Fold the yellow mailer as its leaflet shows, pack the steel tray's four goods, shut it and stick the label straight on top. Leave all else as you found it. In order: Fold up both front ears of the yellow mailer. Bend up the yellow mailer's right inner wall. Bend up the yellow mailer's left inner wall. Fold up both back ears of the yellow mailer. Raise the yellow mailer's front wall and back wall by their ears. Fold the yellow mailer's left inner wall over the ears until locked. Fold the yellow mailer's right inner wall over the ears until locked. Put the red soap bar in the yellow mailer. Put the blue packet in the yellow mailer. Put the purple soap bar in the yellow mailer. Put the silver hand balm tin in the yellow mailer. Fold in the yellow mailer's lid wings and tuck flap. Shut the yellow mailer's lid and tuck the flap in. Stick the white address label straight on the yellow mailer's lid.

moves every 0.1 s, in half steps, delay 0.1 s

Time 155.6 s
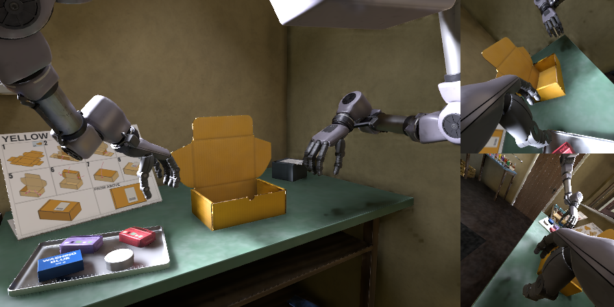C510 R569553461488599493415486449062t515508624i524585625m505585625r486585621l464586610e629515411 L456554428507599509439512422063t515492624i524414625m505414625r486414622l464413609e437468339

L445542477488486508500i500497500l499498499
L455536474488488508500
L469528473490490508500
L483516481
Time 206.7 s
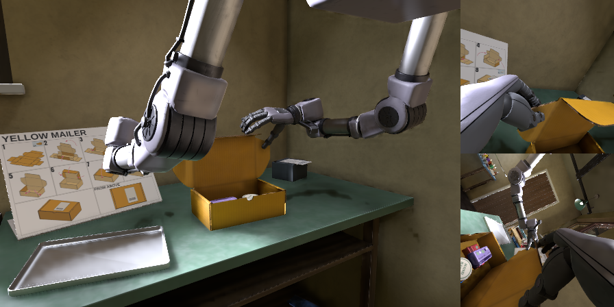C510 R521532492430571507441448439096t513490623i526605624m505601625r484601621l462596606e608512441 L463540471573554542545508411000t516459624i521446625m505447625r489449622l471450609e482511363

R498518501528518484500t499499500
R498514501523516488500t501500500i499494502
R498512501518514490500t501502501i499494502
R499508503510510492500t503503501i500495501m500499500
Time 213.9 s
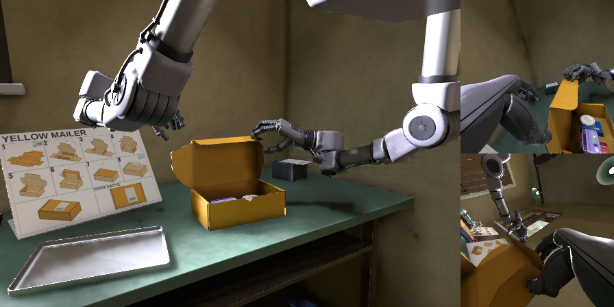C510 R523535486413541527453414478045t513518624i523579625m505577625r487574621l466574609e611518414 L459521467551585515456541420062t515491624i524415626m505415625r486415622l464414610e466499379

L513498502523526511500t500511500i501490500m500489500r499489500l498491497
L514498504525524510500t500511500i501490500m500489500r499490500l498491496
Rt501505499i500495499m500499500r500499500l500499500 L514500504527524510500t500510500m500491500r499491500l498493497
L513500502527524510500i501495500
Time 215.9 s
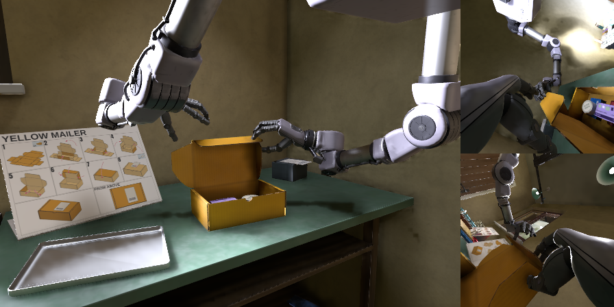C510 R523535486413541527453414478036t514523624i523576625m505573625r487569621l467570609e611518414 L471521471549575545413547515096t515509624i526398625m505397625r484397622l461400604e469493393

hold
L500504500t500499500
Rt501501500 L499524498501504504500
Rt501502500i500497500m500499500 L501546496501506508500
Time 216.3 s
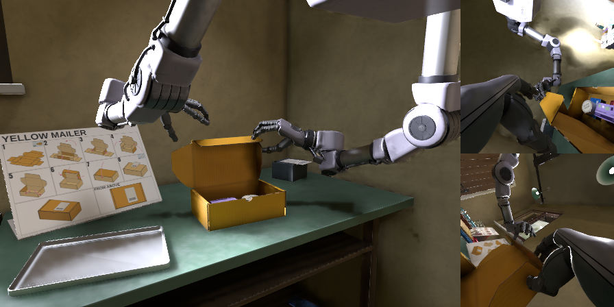C510 R523535486413541527453414478037t514522624i523576625m505573625r487569621l467570609e611518414 L471522471548575545413547515096t515509624i526398625m505397625r484397622l461400604e469493393

Rt501503500 L502554495500504511500
L502552495500502511500t500498501m500502500r500502500l500501501
Rt501502500 L504540492499494509500t500497501i500501500m500500499r500503500l500502501
Rt501501500i500498500 L503526490498484507500t500491502i500502501m500501500r500505500l501503502
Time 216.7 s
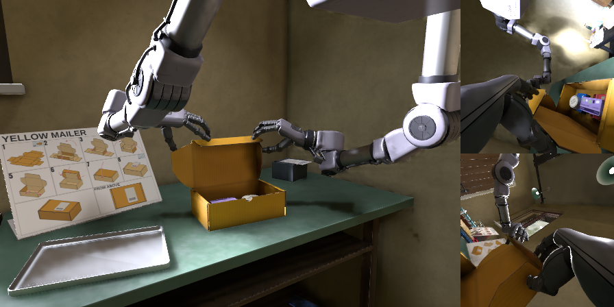C510 R523535486413541527453414478037t514523624i523576625m505573625r487569621l467570609e611518414 L471533470544578544410541517095t515508624i526398625m505398625r484398622l461401605e469494393

L505516485497478503500t501481502i500507502m500504501
Rt500499500m500501500r500505500l499505500 L505508485495476498500t502470501i499514503m500508501
Rt500496500 L508504487496474495500t502471499i499516503m500508500
L509502490497476492500t501486499r500501500l500499500
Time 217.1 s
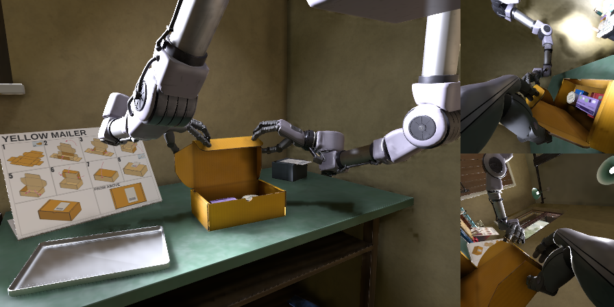C510 R523536486413541527453415478036t515522624i523574625m505573625r487571621l467572609e611518414 L471536467536580548408540502068t514487626i525403627m505404626r485402622l462405607e473500385

Rt500497501r500502500 L509500490499478492500t502489497i499517499m500513499r500504500l500502501
L507500491501478491500t503487496i499520497m500514499r501507500l501505502
L507502491503478490500t503492497i499513497m500510499r501510500l502508502
Rt501501500 L509504490503480490500t502500499i500503498m500504500r501511500l502510502
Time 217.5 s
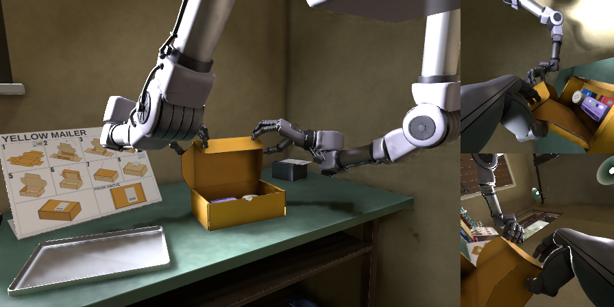C510 R523535486413541527453415478041t514518625i523574625m505574625r487574621l466575609e611518414 L473535466533578554412546487046t514478624i524419626m505415625r485408622l463409608e476506376

Rt501502500 L508506493505480490500t501504500i501499499m500501500r501511500l502509501
L508504493507480489500i501498500l501506500
Rt501503500 L511504494507482489500t502495500i500502500m500504500r501506500l501506500
L511504494508482487500m500503500r500505500l501505500
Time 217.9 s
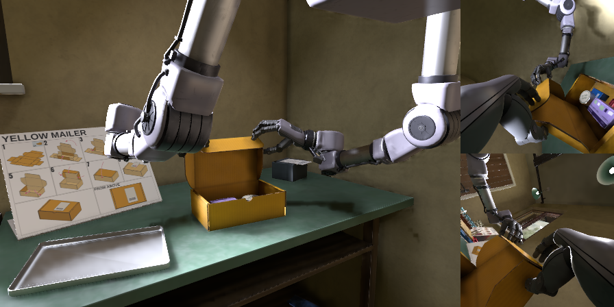C510 R523536486413541527453415478041t515518625i523574625m505574625r487574621l466575609e611518414 L474535464530573561418553478051t513483624i524418625m505417625r486420622l465420610e480510369

Rt501503499 L509504497509482484500i500503500m500504500
Rt501503499 L511504496512482481500t503494500
Rt501504499 L512504498515482478500
L512504498517482475500t502495499i500503500m500502500r500502500l500502500
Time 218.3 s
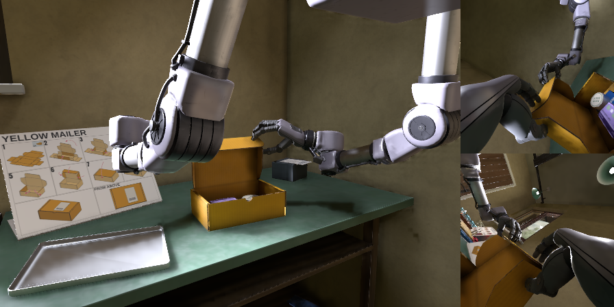C510 R523536486413541527453415478041t515518624i523574625m505574625r487574621l466575609e611518414 L476535464531564570428564473044t513480624i523421625m505421625r487424622l466424610e485512363

L510504499518484472500t502495499m500503500r500503500
Rt500504500 L510506499519486470500i500503500l500502500
Rt500505500i500499500 L509504501518490472500t502495500i500503500r500502500l500502500
R499502498t500504500i500499500m500501501r500501500l500501500 L508504499515494478500i500502500m500501500
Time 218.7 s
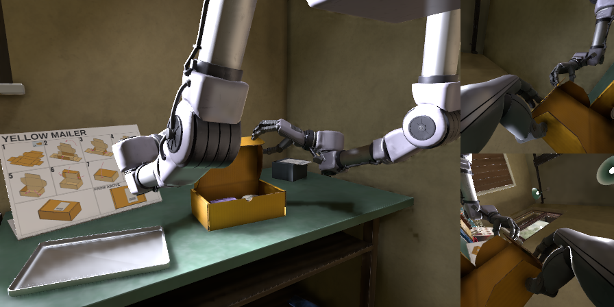C510 R523535486413541527453414478041t515518624i523575625m505574625r487574621l466575609e611518414 L478536464534548581446580475039t513477623i523423625m505424625r487427622l466426610e491515361

R504508486507494502500 L509508490514504491500t501496500i501502500m500501500r500501500l500502500
R510514473511486502500m500501500 L512514481513514502500t502495499i500503500m500502500r500502500l500502500
R515518465516482503500 L513518472514522510500m500502500
R516522462518482504500 L515522469515526512500t502496500i500503500m500502500r500502500l500502500
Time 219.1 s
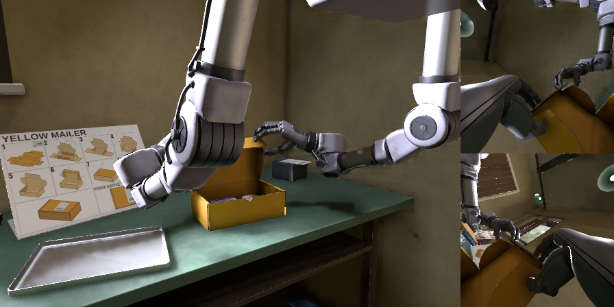C510 R525537482411538524456415470041t514520624i523576626m505575625r487575621l466575609e612517414 L480537461540538583449585486035t513475623i523425625m505425625r487429622l467428610e493515362

R518528460520480503500t502502500i500498500 L517526464518526515500t502496500
R518532460525478504500t502501500 L517532464519524519500t501499500i500502500
R516536462530478502500t502500500 L516536467521522522500t500501500i500500499m500499500l500499500
R514538467532480501500 L513538470523520522500t499502500i500498500r500499500
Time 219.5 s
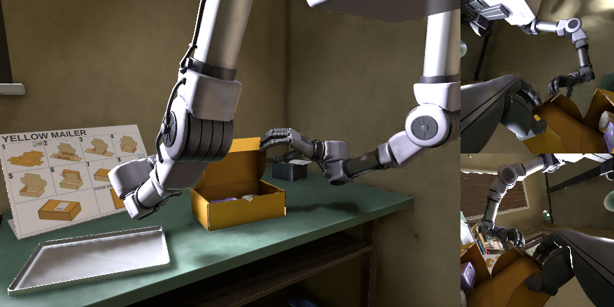C510 R528543474407532517464421450038t515521624i523574626m505575625r487575621l466575609e613517415 L484543453550532580438578507031t515472623i523427625m505425625r487430622l467429610e488513366

R511536473530484500500t501499500i500501500 L511536473519516519500t499502500i500497500m500499500r500499500l500498500
R510530480523488500500t499498500 L508528480514512516500t500505500r500496500l499496500
R507518489513492500500 L505516490508508510500t501506500r500496500
R503508497 Lt501506500i500501500
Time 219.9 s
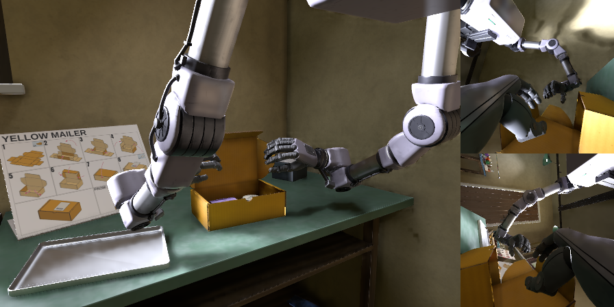C510 R530550468405529513470433432040t516520624i523575626m505575625r487575621l466575609e613517418 L486550448554529579430567524036t514476623i523424625m505425625r487427622l466426610e485512369

R500502500 Lt501504501
R500502500500500500500 L500500500
L500500500501500502500
hold
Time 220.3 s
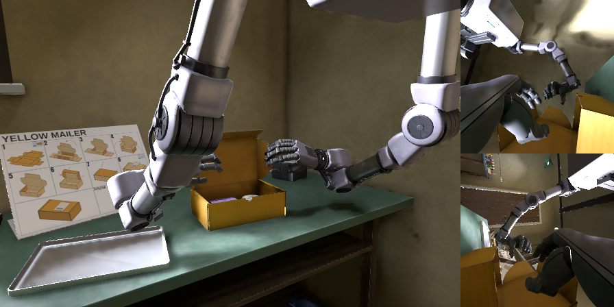C510 R531550468405529513471433431040t515519624i523575626m505575625r487575621l466575609e613517419 L486550448555529579430567525041t515481624i523425625m505425625r487425622l466425610e485511369

L500500500500500500500
R502498499499500498500t500498500i500501500m500502500r500502500l500502500 L497500499497500499500t500502500i500498500m500498500r500498500l499497500
R510490505493502492500t500494500i500505500m500505500r500505500l499505500 L488490496489498500500t500506500i501494500m500495500r499494500l499494500
R521480512485506486500t500491500i501508500m500508500r499508500l498508500 L478480493480494498500t500509500i501491500m500492500r499491500l498491500
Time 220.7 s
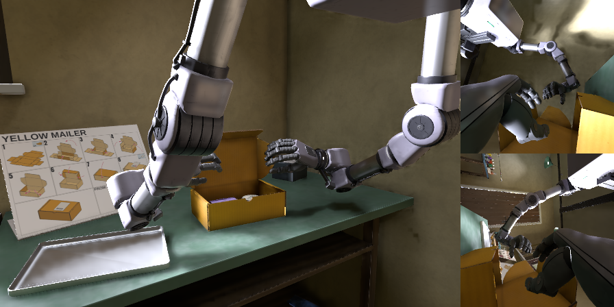C510 R531550468405530512470433432042t515518624i523575626m505576625r487576621l466577609e613517419 L485550448554530578430567524043t515482624i523424625m505424625r487424622l466423610e484511369

R529472515479508482500t500490500i501510500m500510500r499510500l498508500 L470472487471492497500t500510500i501490500m500490500r499490500l498492500
R534470518476510479500l499504500 L464468487464492496500
R530468523473510478500t500496500 L462466494464492496500l499498500
R525466527472510476500l500502500 L462466501464492496500
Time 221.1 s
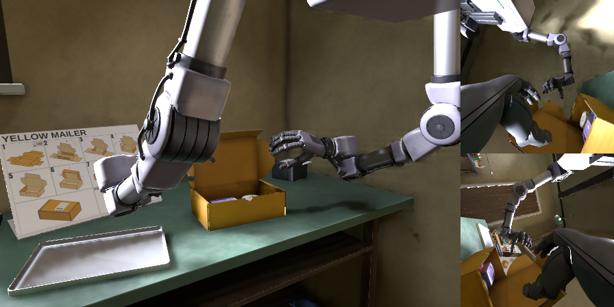C510 R537545472412545512456429445063t515508624i524586626m505586625r486586621l464585609e621516416 L479544446551546573430571504064t515492624i524414625m505413625r486414622l464414610e483512361

R518466527472510476500 L467466508463490496500
R510468528472510476500 L471468513463490496500
R504472530473510478500 L475470519464492496500
R499470534472510476500 L475468526464492496500
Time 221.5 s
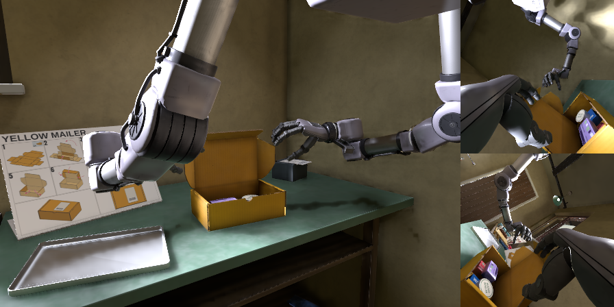C510 R541538477422563507440429464064t515507624i524586626m505587625r486587621l464587609e630514419 L472538447548564560432571480065t515493624i524413625m505413625r486413622l464413610e479511357

R496470536472510476500 L477470530465492498500
R492470537472510476500 L477472530463492498500
R491472535472510476500 L477470531463490496500
R491472535473510478500 L479472531463490496500
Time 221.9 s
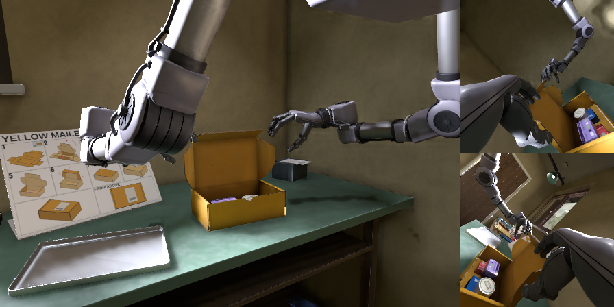C510 R540532485435576498425435483064t515507624i524586626m505587625r486587621l464587609e632512426 L467532453546577544435563457065t515493624i524413625m505413625r486413622l464413610e474508362

R489474534473510478500 L482476532463492496500
R485478535472510476500 L486480537464492496500
R480482535472510476500 L489482540464492496500
R476486534472510476500 L492488543463492496500
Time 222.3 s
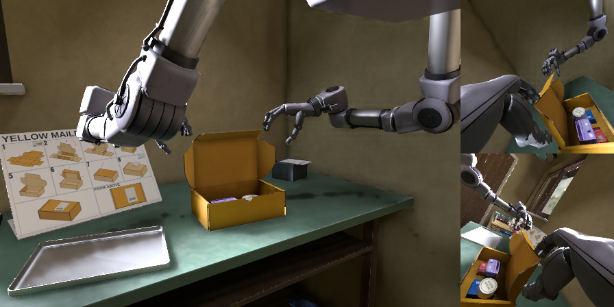C510 R538528492448584485415448501064t515507624i524586626m505587625r486587621l464587609e629511437 L463528459546585525441551437065t515493624i524413625m505413625r486413622l464413610e470504370

R471492532472510476500 L495492546463490498500
R466496531472510476500 L500498549463490498500
R463502528472510476500 L505506551463492498500
R462510524475510477500 L510514547467492497500
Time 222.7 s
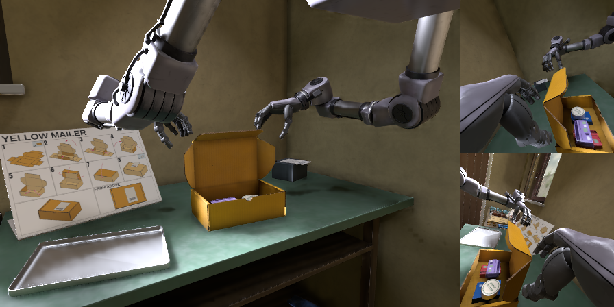C510 R532527498462588470408466517064t515507624i524586626m505587625r486587621l464587609e619509447 L462527469547588503446532422065t515493624i524413625m505413625r486413622l464413610e467498384

R462526511479508482500 L518530534476494498500
R465540498485506486500 L524544515485496499500
R475550483 L528548501
R482548479499502498500t500502500i500499500m500498500r500498500l500498500 L528544494498498501500t500498500i500503500m500502500r500502500l500501500
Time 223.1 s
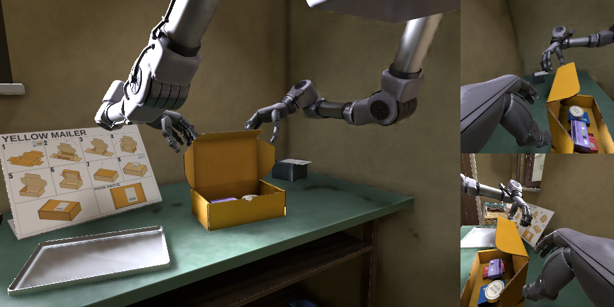C510 R525533499472587459405481526064t515507624i524586626m505587625r486587621l464587609e607507451 L467534474549587490450519416065t515493624i524413625m505413625r486413622l464413610e469493393

R491532480i500500499m500499500r500496500l501496500 L521528493502498499500i500502500m500501500r500503500l501503500
R497516484501504502500t500510500i500496500m500498500 L514512493502496499500t500491500i500505501m500502500r500504500l501504500
R498504488501508504500t500501500i500499500r500499500l500499500 L508504493504490499500t500499500i500502500r500501500l500499500
R499502490501510504500t500501500i500498500r500498500l500499500 L507502491504484499500t500499500i500501500m500501500r500502500l500501500
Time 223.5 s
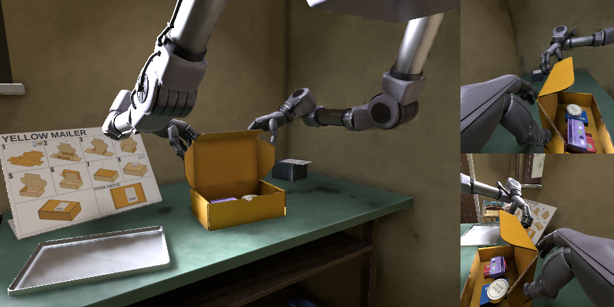C510 R523539495470587460406480528057t515512624i524584625m505585625r486583621l464583609e606509447 L471539473550587492452520415058t515488625i524417625m505414625r486416622l464417610e472497391

R500502487501518504500t500506500i500495500m500497500 L511502488503474497500t501490499i500506500m500504500
R499500485499528504500t501515499i499491500m500495500r500497500l501497500 L512500492503466497500t501481498i499510500m500506500r500503500l501504499
R500502483498534507500t502524496i499488499m500493499 L513502489504464494500t502473495i499515498m500508499
R499502485499534509500t502524495i499487498m500491499r500497500l501497500 L514502491504464492500i499512498m500509499r500504500l501503500
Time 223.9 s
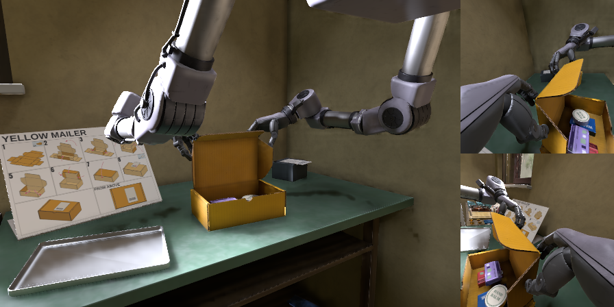C510 R522539493461586466412478542045t514520624i523577625m505581625r486581621l465581609e610512440 L473539471551586505471523407041t514478624i523425625m505419625r486418622l465419609e477504381

R498500488499530509500t501492500i500503500m500498500 L511502494504468492500t501511501i500495500m500501500
R497500491498524507500t501483502i501507501m500501501 L509500497504474494500t501519503i501491501
R496500495499516504500t501481502i501508501 L508500499503486497500t502521502m500497501
Rt501488501i500502500 L504502501501494497500t502512501i500497501
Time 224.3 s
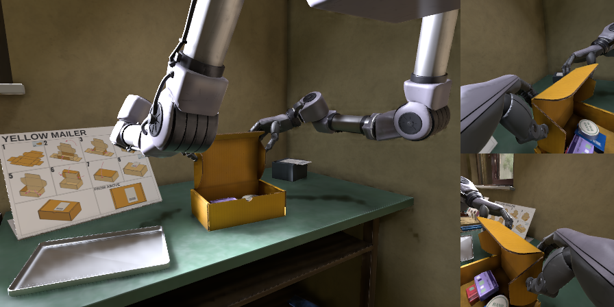C510 R522539491451583474424474559047t515516624i523578625m505578625r486579621l465579609e614515431 L475539470553583518492526404047t514484624i523422625m505422625r486422622l465421610e482510371

Lt502506500i500501500
Rt501498500 Lt502502500
Rt501501500 Lt502498500
Rt502504500 Lt502496500
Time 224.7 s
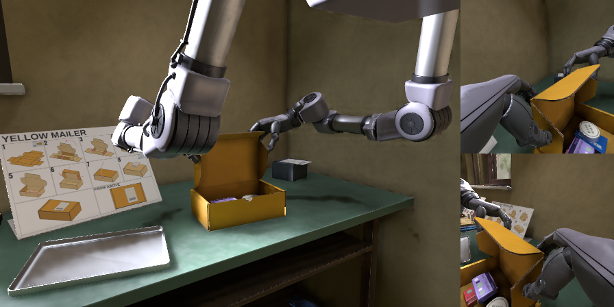C510 R521539491450583475425473560055t514508624i523578625m505578625r486579621l465579609e615515429 L475539471553583519493527404056t515493624i523422625m505422625r486422622l465421610e483511370

Rt502505500 Lt502495500
Rt502506500 Lt501494500
Rt501506500 Lt501493500
Rt501505500 Lt501494500
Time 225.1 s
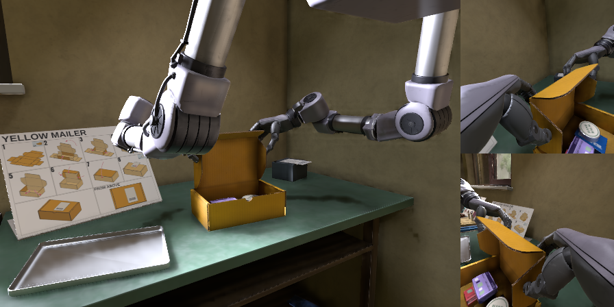C510 R521539491450583475425473560051t515512624i523578625m505578625r486579621l465579609e615515429 L475539471553583519493527404052t515489624i523422625m505422625r486422622l465421610e483511370

Rt501505500 Lt501494500
Lt501495500
Lt500496500i500502500m500501500r500503500l500501500
R499500498t501503500 L502500499503500501500t500493500i500504500m500502500r501506500l501505500
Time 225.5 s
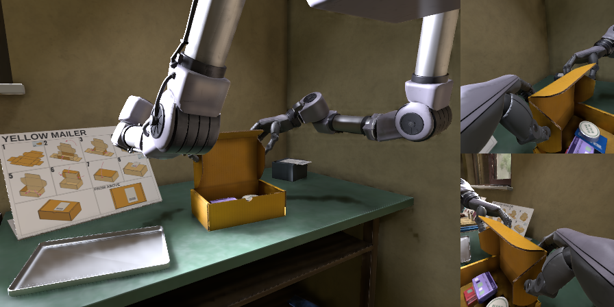C510 R521539491450583475425473560048t515515624i523578625m505578625r486579621l465579609e615515429 L475539471553583519493527404049t515485624i523422625m505422625r486422622l465421610e483511370

R502504489505498507500 L502502489509502501500l501506500
R507506478511496513500 L507506476517502500500t501493499i500505500m500503500r500504500l501505500
R511512466517494519500 L511512466523504500500r500503500l501504500
R514514461521492522500 L514516461530508500500t501498500m500502500r500503500l501503500
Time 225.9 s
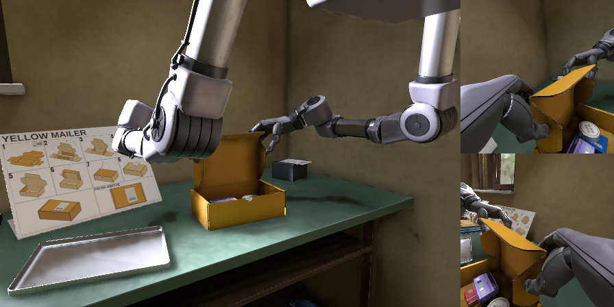C510 R522540488446581478425465557048t515515625i523578625m505578625r486579621l465579609e616516426 L476540468553581525492535407042t515481624i523423626m505425625r487428622l467427610e484512366

R514518463523492522500 L514518461532508501500t501500500
R513520466523492522500 L515520465533508503500i500503500
R514524467524492521500 L516524467534508505500t501501500
R514526467526492520500 L516528467532508506500
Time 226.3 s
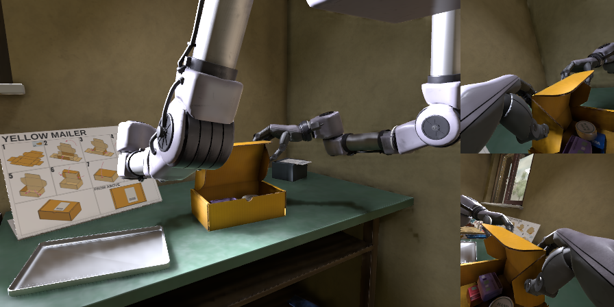C510 R525543481434574488429445545047t515516625i523578625m505578625r486579621l465579609e619517415 L479543461553574541486556418041t515481624i523424626m505426625r487430622l467430610e489514358

R513526470526490520500 L515528469530508506500i500502499
R511528473526492518500t500502500 L513528472530508506500
R509524478522494515500 L511526477526508508500
R507518483517496511500 L509520484519506506500
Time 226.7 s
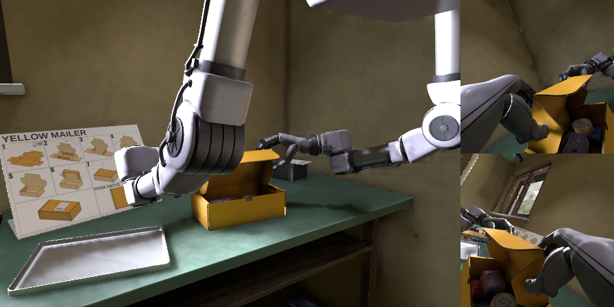C510 R528548476425566497436429528047t515516625i523578625m505578625r486579621l465579609e618517408 L481548455553566554478572434042t515482624i523423625m505426625r487430622l467430610e493515354

R503512490510496505500 L506512492510504503500t501500500
R501506496505498502500 L503506497504502501500
Rt501502500 Lm500499500
hold
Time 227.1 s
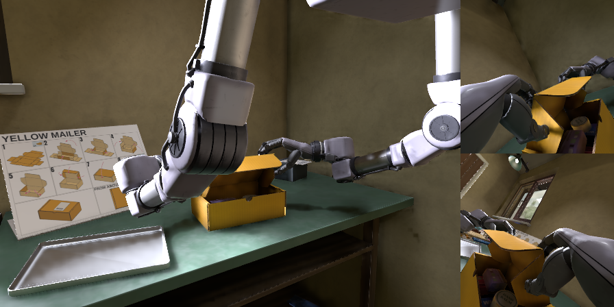C510 R528550474422563500439424522047t515516625i523578625m505578625r486579621l465579609e617517406 L482550454553563558475576440043t515482624i523423625m505426625r487430622l467430610e493516355

hold
R513486508492500494500t502498500i500503501m500503500r500503500l499503500
R524474515483500489500t502493500i501507501m500507500r499506500l499504500
R522474509477502483500t501488500i501509500m500510500r499509500l499506500
R509480497474502480500t500489500i501508500m500509500r499508500l498508499
